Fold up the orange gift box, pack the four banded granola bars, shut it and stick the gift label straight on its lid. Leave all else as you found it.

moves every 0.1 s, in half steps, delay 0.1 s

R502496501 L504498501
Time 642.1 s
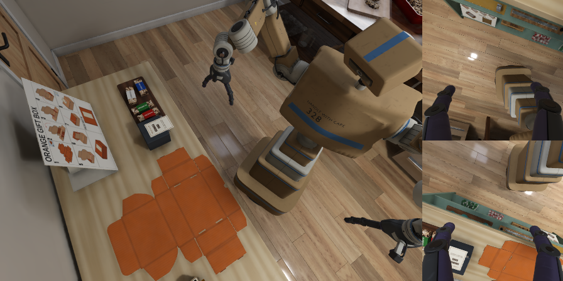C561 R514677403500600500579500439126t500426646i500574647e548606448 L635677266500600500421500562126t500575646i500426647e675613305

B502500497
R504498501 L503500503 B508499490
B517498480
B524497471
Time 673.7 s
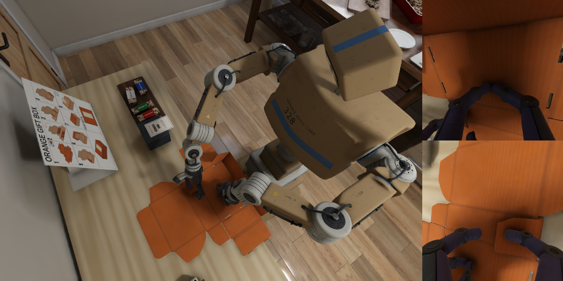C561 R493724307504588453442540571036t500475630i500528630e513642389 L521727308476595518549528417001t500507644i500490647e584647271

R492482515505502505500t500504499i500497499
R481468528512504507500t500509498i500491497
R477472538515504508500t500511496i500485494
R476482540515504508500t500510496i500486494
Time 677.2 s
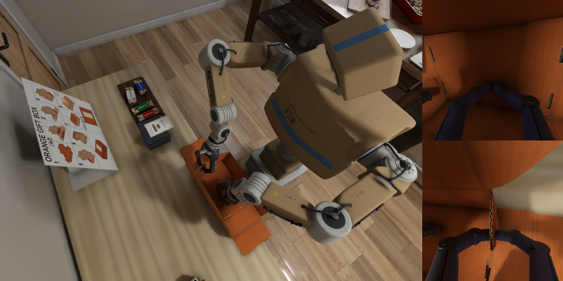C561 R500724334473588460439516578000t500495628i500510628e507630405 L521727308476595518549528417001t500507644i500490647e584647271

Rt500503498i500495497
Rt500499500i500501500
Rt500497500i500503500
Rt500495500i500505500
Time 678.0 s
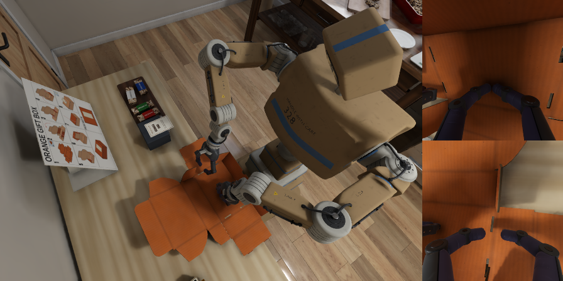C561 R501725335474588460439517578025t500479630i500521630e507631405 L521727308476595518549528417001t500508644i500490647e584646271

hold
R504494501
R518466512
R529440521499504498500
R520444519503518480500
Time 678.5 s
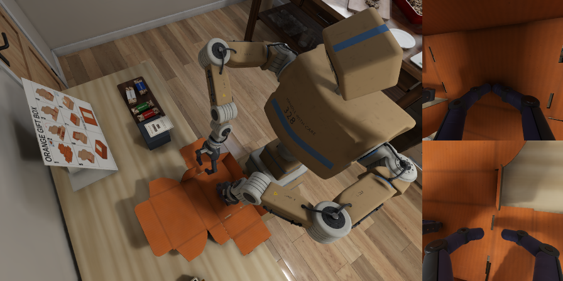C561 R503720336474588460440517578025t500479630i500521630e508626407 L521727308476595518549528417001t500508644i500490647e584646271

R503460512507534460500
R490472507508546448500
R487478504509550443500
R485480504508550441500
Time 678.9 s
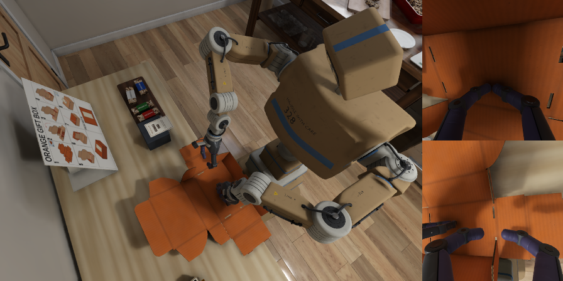C561 R504713339492595469470528591025t500479630i500521630e507625411 L521727308476595518549528417001t500508644i500490647e584647271

R485480504508548441500
R483482507508550440500
R483484507508550441500
R483484507508550441500
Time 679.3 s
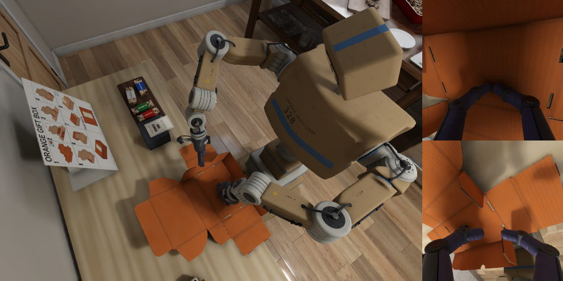C561 R501709340523593471517525595025t500479630i500521630e505630411 L521727308476595518549528417001t500508644i500490647e584646271

R483484507508550441500
R485484506508550441500
R483484507508550440500
R485484506508550441500
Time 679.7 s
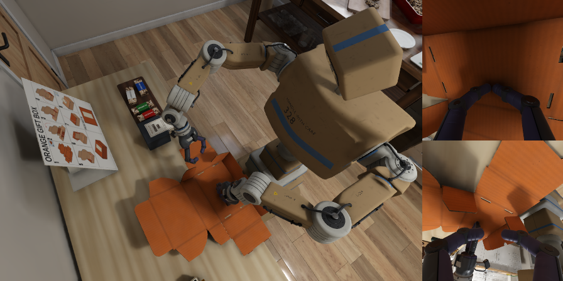C561 R497705342549579463558502581025t500479630i500521630e505638406 L521727308476595518549528417001t500508644i500490647e584646271

R488484508507546446500
R493490506505528465500
hold
hold
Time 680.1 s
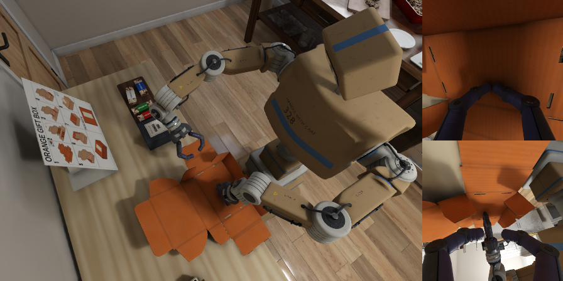C561 R495703343560563451575478563025t500479630i500521630e505643405 L521727308476595518549528417001t500508644i500490647e584646271

hold
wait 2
R504498499
R506500498 Lt500529508
R506500498500502500500
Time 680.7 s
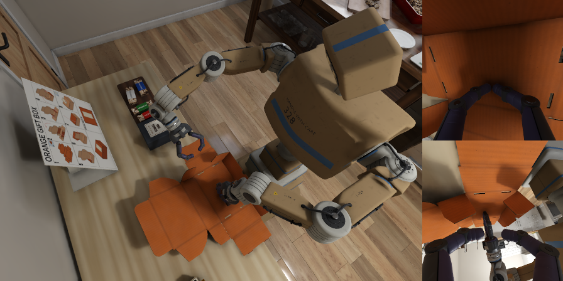C561 R495703343560563451574478563025t500479630i500521630e505643405 L521727308476595518549528417001t500508644i500490647e584646271

R504498499
hold
hold
Rt500496503i500503503
Rt500478510i500522511
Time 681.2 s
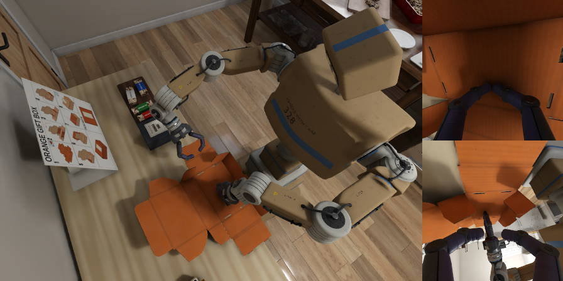C561 R495703342560563451575478562026t500479630i500521630e505643405 L521727308476595518549528417001t500508644i500490647e584646271

Rt500449509i500552511
Rt500436497i500569497
Rt500447487i500558486
hold
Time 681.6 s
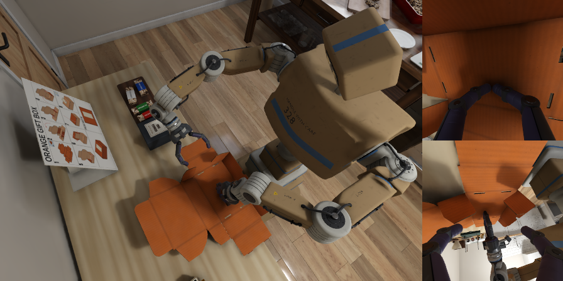C561 R495703342560563451575478562126t500419637i500581640e505643405 L521727308476595518549528417001t500508644i500490647e584646271

Rt500487492
hold
hold
R509536493
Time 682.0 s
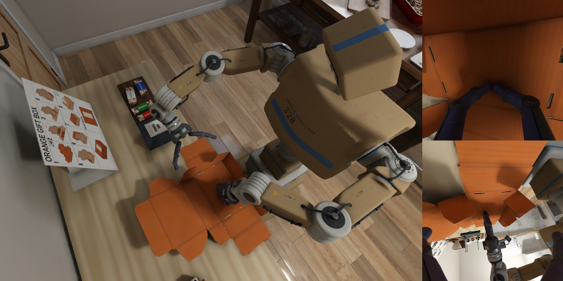C561 R495703342560563451575478562126t500399627i500601629e505643405 L521727308476595518549528417001t500508644i500490647e584646271

R513574486500498500500
R512586484
R509574489501500502500 Lt500528508
R511556488
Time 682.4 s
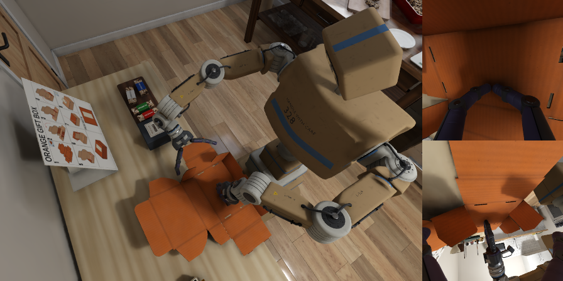C561 R497717340561563452574477563126t500398626i500601629e506654401 L521727308476595518549528417001t500508644i500490647e584646271

R514538484
R518518474
R521502473498500501500
R524488491488496503500
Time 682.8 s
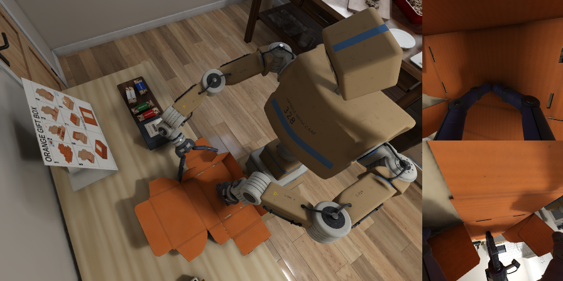C561 R500725336560563451574478563126t500398626i500601629e508658398 L521727308476595518549528417001t500508644i500490647e584646271

R526478511478490504500
R528478525473488506500t500501500
R534482526473492506500
R535488521479496506500
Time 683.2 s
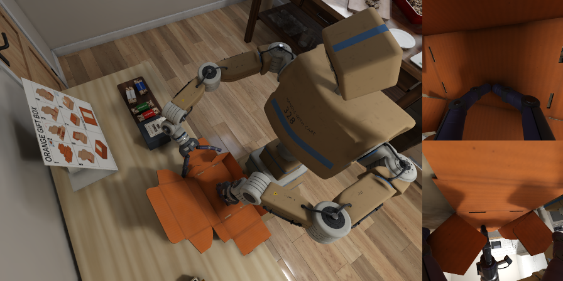C561 R505721338561557445571491569126t500398626i500601629e503660415 L521727308476596518549528417001t500507644i500490647e584646271

R533494513485502504500
R530498498490512503500
R527500484494520502500
R525500478498524501500
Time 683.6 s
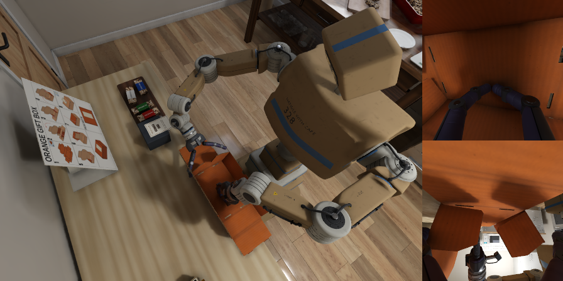C561 R510721339555554436576499565126t500399626i500601629e503668430 L521727308476596518549528417001t500508644i500490647e584646271

R523500477498522501500t500500501i500493504
R516498485498514501500i500487509
R508496491t500503502i500499501
R502496493t500509506i500499501
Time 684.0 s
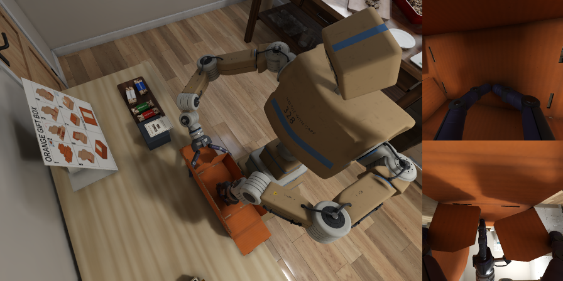C561 R512721336545553429584500554126t500397626i500595633e505673436 L521727308476596518549528417001t500508644i500490647e584646271

R500496494t500513509i500494505
R499494496i500490507
R501494498t500511507i500489507
R501496498t500508505
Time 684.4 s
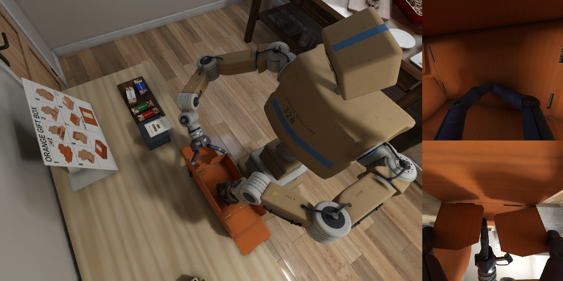C561 R510720336545553428584500554126t500405631i500593636e504672435 L521727308476596518549528417001t500508644i500490647e584646271

R501496498t500507505i500493503
R499496498t500513509i500488505
R499494498
R499496498t500511507i500491504 Lt500528509
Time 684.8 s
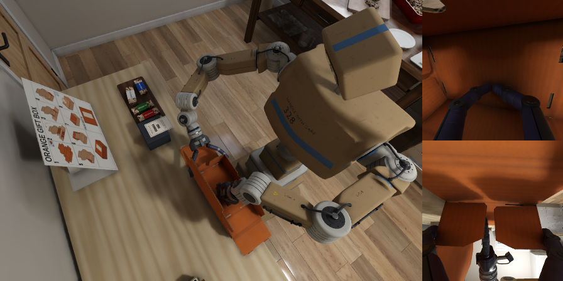C561 R509720336545553428584500554126t500411636i500583640e504671435 L521727308476595518549528417001t500508644i500490647e584646271

R499496498t500510505i500492503
Rt500509505i500491504
hold
Ri500490504
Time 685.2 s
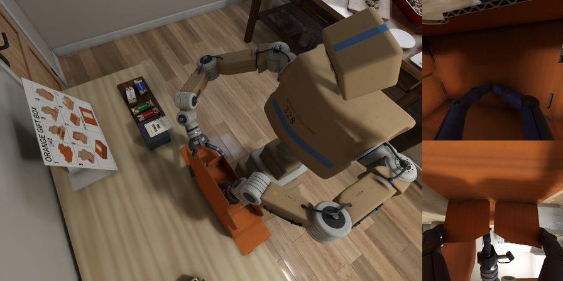C561 R509719336545553428584501554126t500416640i500581641e504671435 L521727308476595518549528417001t500507644i500490647e584646271

Rt500508504i500489505
R503498497t500509504i500488505
Lt500529508
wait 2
L502498499500500500500
hold
R504498499502498499500
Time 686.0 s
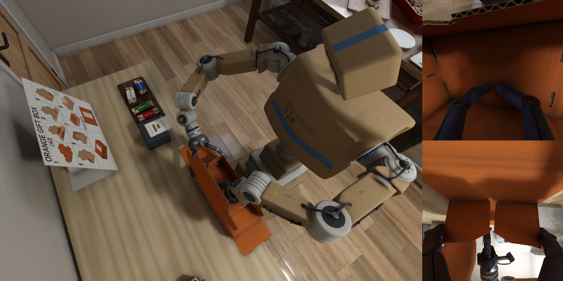C561 R508719336545553428584501554126t500417640i500581641e504671434 L520726308476595518549528417009t500516648i500490647e584646271

Lt500520504
Rt500508504i500487506 L504498499500500500500t500518504
Lt500516504
Lt500511503
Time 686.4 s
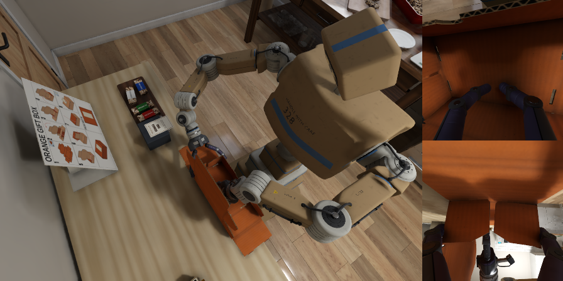C561 R509719336546553429584500554126t500416640i500581642e504671434 L520725309476595518549528417015t500522650i500490647e584645272

Lt500506502
Lt500504501
L502498501t500502500
L502496501t500500499
Lt500497499
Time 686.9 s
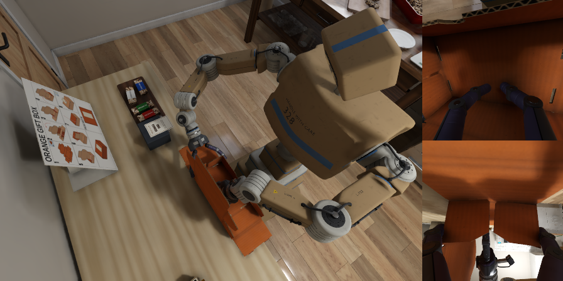C561 R509719336546553429584500554126t500416640i500581642e504671434 L520725309477596518549528417015t500522650i500490647e583645272

Lt500491497
Lt500493497i500498499
Lt500498498i500496500
Lt500500499i500496500
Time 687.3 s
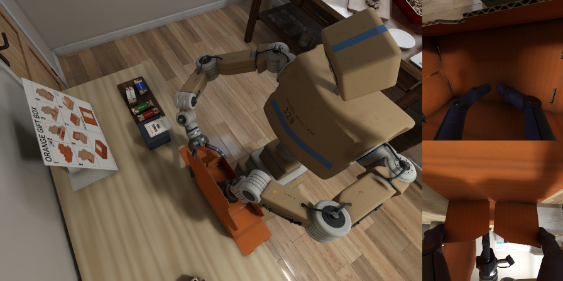C561 R509719336546553429584500554126t500416640i500581642e504671435 L520724309476595518549528417009t500514647i500488646e584645272

hold
hold
L511492495502500501500
L520482490507500504500
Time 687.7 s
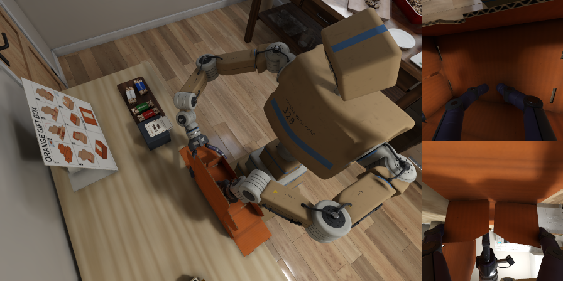C561 R509719336546553429584500554126t500416640i500581642e504671434 L521724308476595519549529418012t500515646i500486647e584645271

Rt500508504i500486505 L520458490510500505500
L517434493510500505500
L523424493510502507500
L533424491515502508500t500497500i500503500
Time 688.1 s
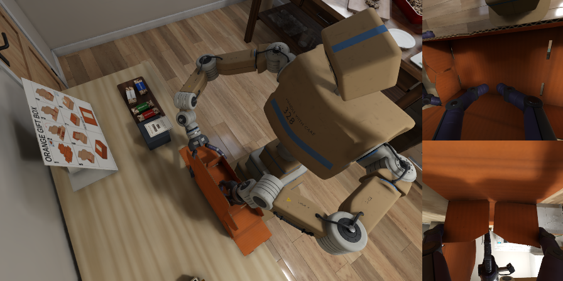C561 R509719336546553429584500554126t500415639i500580642e504671435 L524712307471592526547537420012t500515646i500486647e591641262

L557444480524502510500t500496499i500506498
L579468471533502513500t500498500i500502500
L596486464535502515500t500495498i500508497
L600496465535502515500t500500501i500500501e642546428
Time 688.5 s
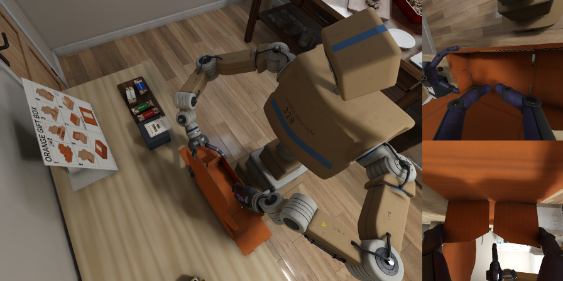C561 R509719336546553429584500554126t500415639i500580642e504671435 L539704302463582544542557429003t500511645i500490646e612645245

L601504467537504514500t500496499i500506498
L601510469537504514500t500501501i500498501
L594526471537504514500i500498501
L587544475536502517500
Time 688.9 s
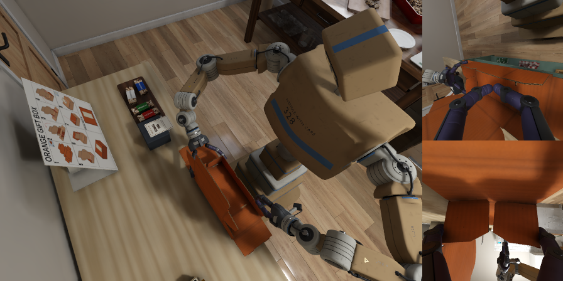C561 R509719336546553429584500554126t500415639i500580642e504671434 L559706295457563564533577446001t500510646i500492646e644655237

L560538485526502511500
L527516494512502505500
hold
hold
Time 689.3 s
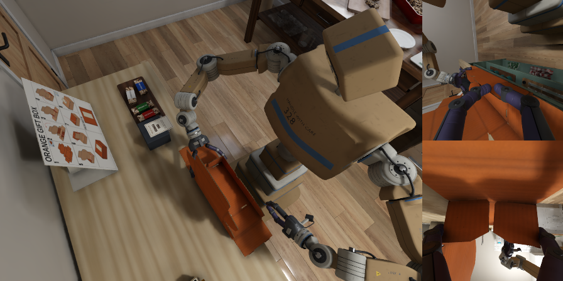C561 R509719336546553429584500554126t500415639i500580642e504671434 L567711293454553571528585456003t500510646i500491646e655658238

L501498502
hold
L501498502
L499500504
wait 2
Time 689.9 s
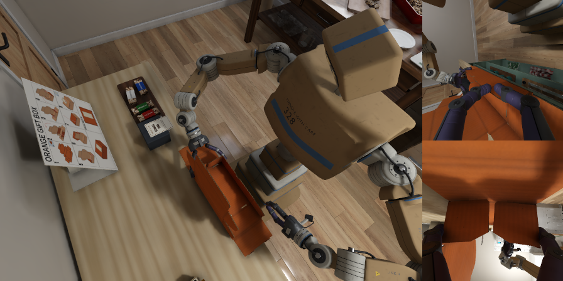C561 R509719336546553429584500554126t500415639i500580642e504671434 L567711293454553571529585455003t500510646i500491646e654658238

L501528498
L500556492500498500500
L486552481
L467530472
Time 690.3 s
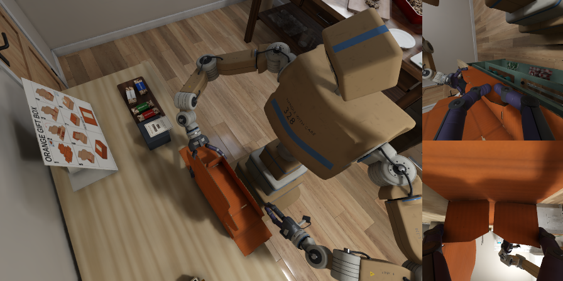C561 R509719336546553429584500554126t500415639i500580642e504671434 L566719292454553571529585456003t500510646i500490647e652662238

L451514474
L442504487
L438500503
L438498518
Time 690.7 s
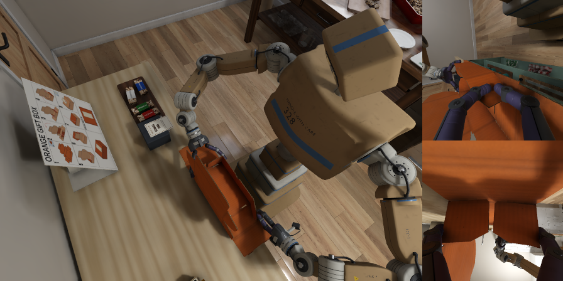C561 R509719336546553429584500554126t500415639i500580642e504671434 L555722287454553572529585456003t500510646i500491646e640665239

L450496535i500499500e446506507
L460496551e455506509
L476496563
L492496567i500495503
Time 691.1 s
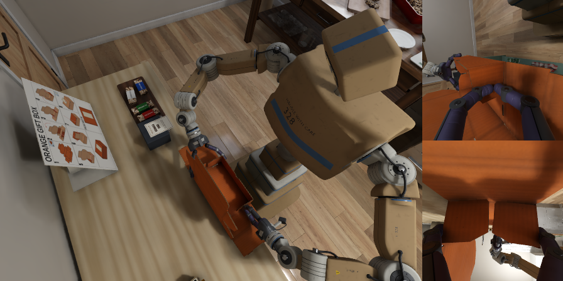C561 R509719336546553429584500554126t500415639i500580642e504671435 L545722295454553571529585456000t500510646i500493645e631666240

L507496554i500495502
L513496540i500496502
L510498520i500497501
L504498507
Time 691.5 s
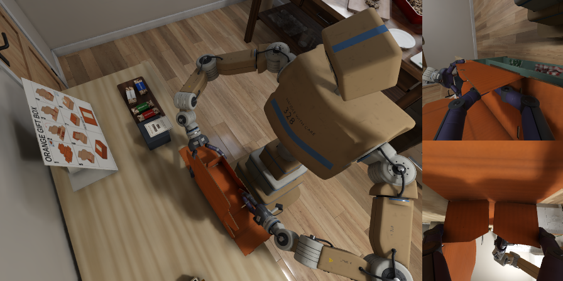C561 R509719336546553429584500555126t500415639i500580642e504671434 L546722305454553571529585456004t500510646i500489647e631668241

hold
hold
hold
Rt500508503i500486505 L503498495
L498498463i500500499
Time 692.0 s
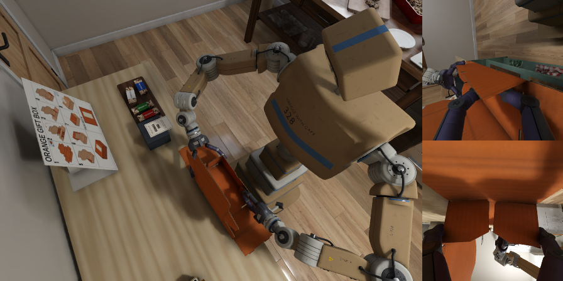C561 R509719336546553429584500555126t500415639i500580642e504671434 L546722305454553571529585456005t500510646i500488647e631668241

L496498428i500501500
L504498412495498495500i500501500
L513496407487496491500i500501500
L512492405479492485500
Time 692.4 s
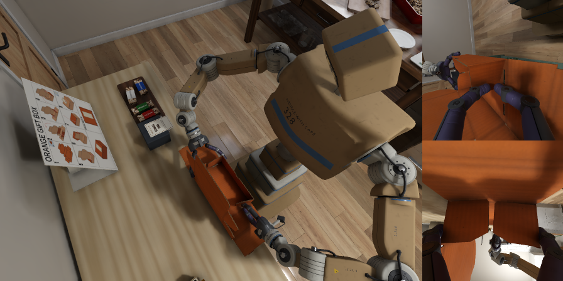C561 R509720336546553429584500555126t500415639i500580642e504671434 L546722287454557568532582453005t500510646i500489647e633664239

L504490403474488480500
L490490405471488479500
L474490410471492479500e434448510
L454492426479498485500e411454523
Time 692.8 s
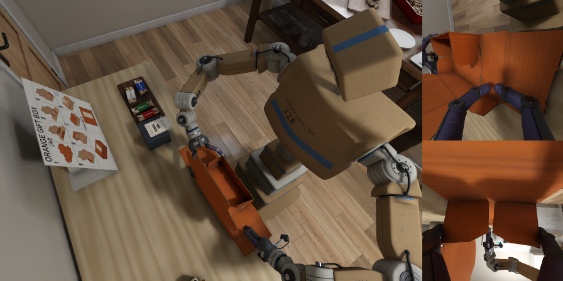C561 R509720336546553429584500555126t500415639i500579642e504671434 L544721266459575552547566442004t500510646i500489647e627654239

L439492440487500491500
L438494474500500500500
L446498507512500511500
L468504540520500519500
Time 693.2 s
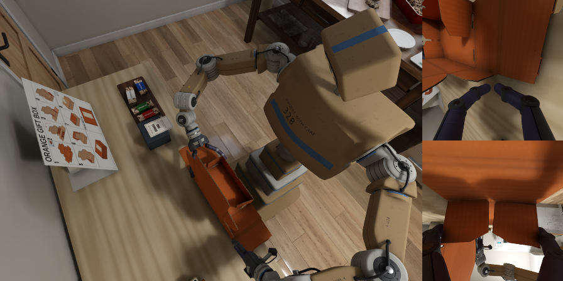C561 R509720336546553429584500555126t500415639i500579642e504671434 L531720259459575553547566442004t500510646i500489647e611652246

L492506559525500522500
L523504558522498519500
L544504554516494514500
L544502560513492511500i500501500
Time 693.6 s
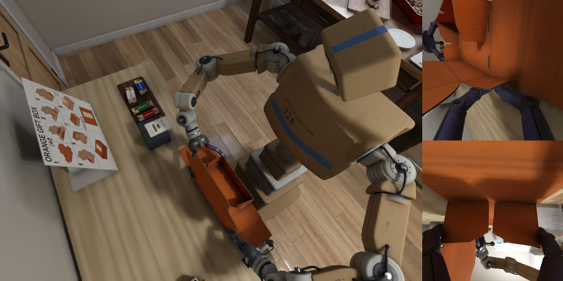C561 R509720336546553429584500555126t500415639i500580642e504671434 L534722271450560562538580453004t500510646i500490647e623662242

L528502569512490511500
L502500572509488508500
L482498570505488505500
L461496559503490503500i500498500
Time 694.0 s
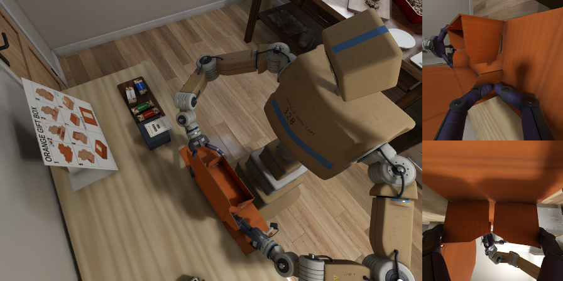C561 R509720336546553429583500555126t500415639i500580642e504671434 L535722285441554561537584461000t500510646i500493646e631670241

L447496546501492502500i500496501
L449496525i500496501
L459496510i500496501
L476496503
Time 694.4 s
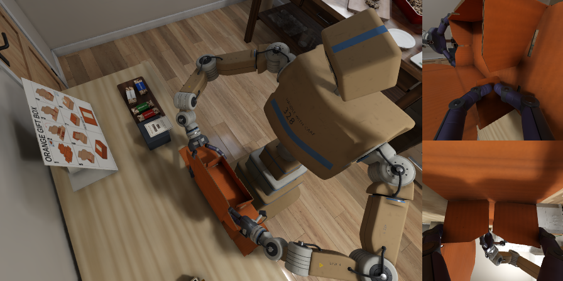C561 R509720336546553429584500554126t500415639i500580642e504671434 L524722291439553559538585463003t500510646i500491646e623672244

Li500497501
hold
Li500498501
hold
Li500499501
L520498496
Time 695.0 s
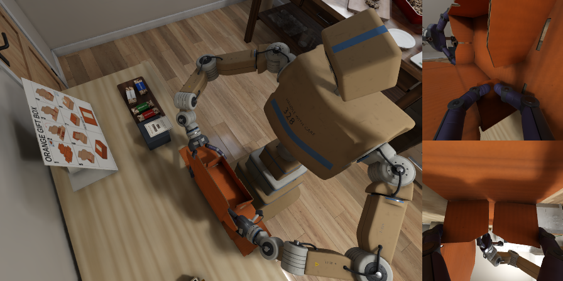C561 R509720336546553429584500554126t500415639i500579642e504671434 L523722291439553559538585463005t500510646i500489647e622672245

L553498489
L570492476500504500500e557484480
L562478463502506499500i500501500e546472481
L541452463i500502499
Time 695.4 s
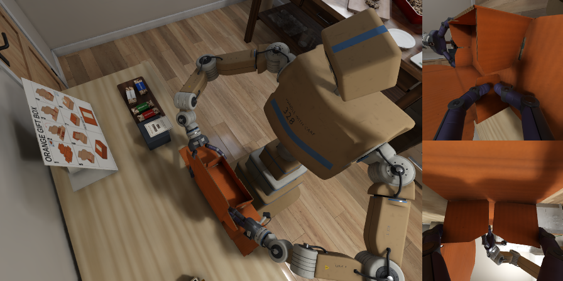C561 R509719336546553429584500554126t500415639i500579642e504671434 L534721287440553559538585462005t500510646i500488647e633669241

L521422479500498500500
L501400498500496500500
L487394512500498500500
L479392521
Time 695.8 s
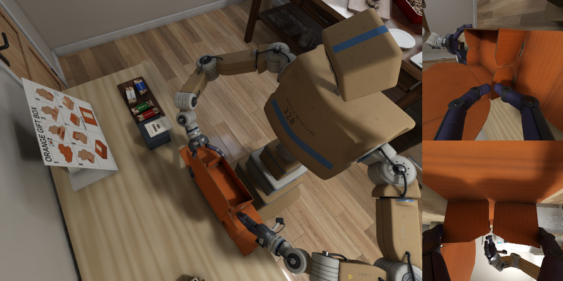C561 R509720336546553429584500554126t500415639i500579642e504671434 L537704283439553559538585463004t500510646i500490647e636661238

L476390526
L471406521
L460434505
L457460494
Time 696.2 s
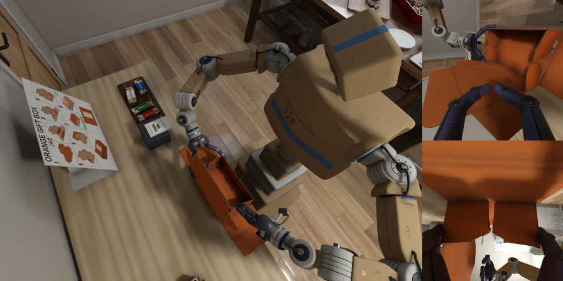C561 R509720336546553429584500554126t500415639i500579642e504671434 L531684287439553559538585463004t500510646i500490647e627653239

L467484487
L475494484
L479496485
L479498485
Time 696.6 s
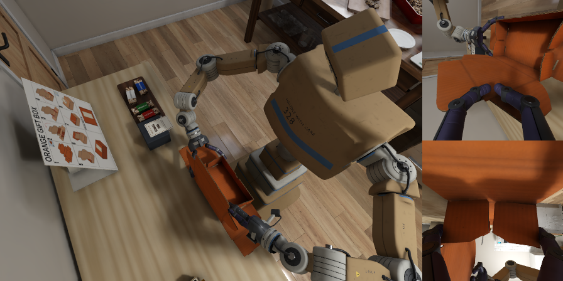C561 R509720336546553429584500554126t500415639i500579642e504671434 L523680284439553559538585463004t500510646i500490647e621651241

L477500484
L472502483
L469504480
L477502484
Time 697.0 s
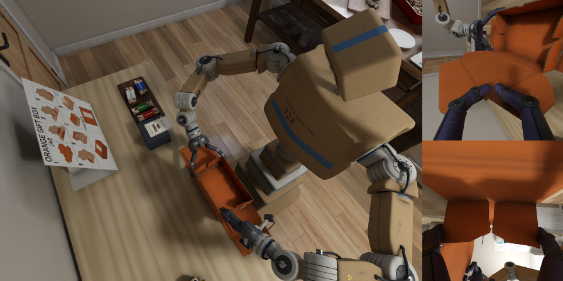C561 R509720336546553429584500554126t500414638i500579642e504671434 L517681280439553559538585463003t500510646i500490647e615649244

L490500493
L518496505t500501500e515496494
Rt500510506i500488505 L553494518
L577496524t500502500
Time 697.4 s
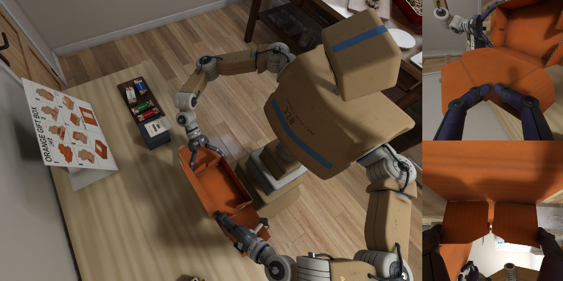C561 R509720336546553429584500554126t500413638i500579642e504671435 L517681279439553559538585463003t500510646i500490647e619649242

L588500523
L589514514510492493500t500512500i500488500
L590534501528476482500t500523500i500476500
Rt500512505i500486505 L589550491540464474500t500521500i500477500
